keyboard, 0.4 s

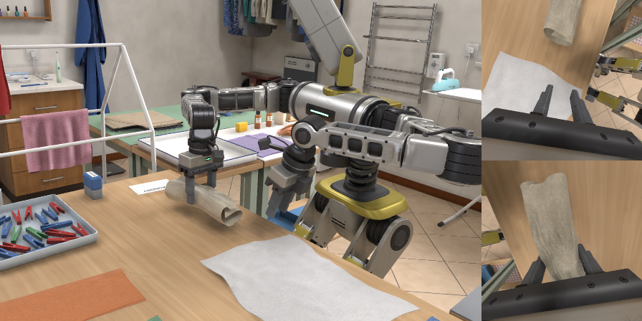R -85 468 1088, 0 100 0, -70 0 -71, 57. L 100 436 952, -24 94 22, 69 0 72, 34. Base. Camera 549, 1 32 95, 100 -4 0

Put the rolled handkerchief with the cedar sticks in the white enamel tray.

R> a5 r13 w87 e11 x1
